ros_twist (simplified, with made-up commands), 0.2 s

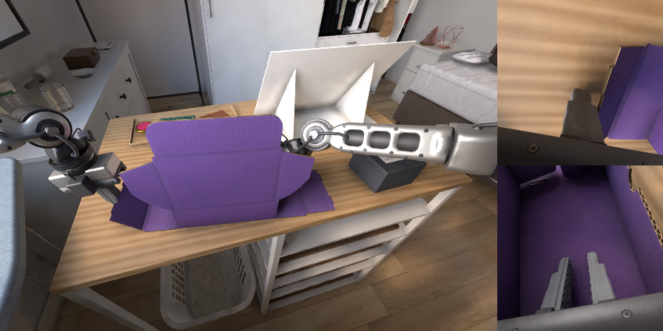R 451 -56 838, 3 69 -72, 100 -2 2, 19. L 450 243 845, -1 -16 -99, -3 -99 16, 0. Base. Head -8 44. Camera 119 -12 1240, 71 -10 -69, -14 -99 0

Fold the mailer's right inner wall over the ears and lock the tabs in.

right_twist: {linear: {x: 0.000, y: 0.000, z: 0.000}, angular: {x: 0.00, y: 0.00, z: 0.00}}
right_gripper: {position: 0.020}
left_twist: {linear: {x: -0.001, y: -0.070, z: 0.034}, angular: {x: -1.20, y: 0.03, z: 0.00}}
left_gripper: {position: 0.000}
cmd_vel: {linear: {x: 0.000, y: 0.000}, angular: {z: 0.00}}
head: {pan: 0.00, tilt: 0.00}
